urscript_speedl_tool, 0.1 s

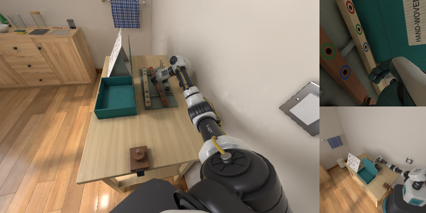R 28 487 685, -14 83 54, -97 0 -26, 46, tips 15 16 124, 24 77 125, 6 78 125, -10 40 66, -21 39 60. Base. Head -40 42. Camera 556, 5 73 68, 100 -7 0

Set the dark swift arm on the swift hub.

speedl(in_tool([0.017, 0.005, 0.092, 0.02, -0.08, -0.01]), a=5)
rq_move(132)
set_thumb([0.000, 0.000, 0.000])
set_index([0.000, 0.000, 0.000])
set_middle([0.000, 0.000, 0.000])
set_ring([0.000, 0.000, 0.000])
set_little([0.000, 0.000, 0.000])
set_base([0.000, 0.000, 0.00])
set_head([0.00, 0.00])
